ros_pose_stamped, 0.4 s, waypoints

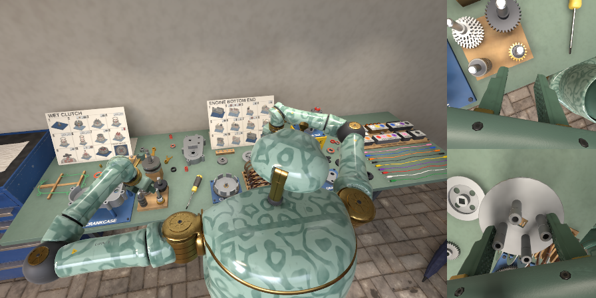R 538 -196 175, 1 -1 -100, -78 -62 0, 61. L 383 399 171, 28 -19 -94, -57 -82 0, 33. Base. Camera -191 174 865, 74 -12 -67, -17 -99 -1
right_pose: {position: {x: 0.5378, y: -0.1963, z: 0.1754}, orientation: {x: 0.901, y: -0.433, z: 0.007, w: 0.005}}
right_gripper: {position: 0.0607}
left_pose: {position: {x: 0.3835, y: 0.3991, z: 0.1713}, orientation: {x: 0.940, y: -0.295, z: 0.165, w: 0.049}}
left_gripper: {position: 0.0334}
base: {forward: 0.0000, left: 0.0000, turn_left: 0.000}

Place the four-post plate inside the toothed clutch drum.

right_pose: {position: {x: 0.4862, y: -0.0536, z: 0.1748}, orientation: {x: 0.912, y: -0.411, z: 0.007, w: 0.000}}
right_gripper: {position: 0.0504}
left_pose: {position: {x: 0.3833, y: 0.3989, z: 0.1716}, orientation: {x: 0.940, y: -0.295, z: 0.165, w: 0.049}}
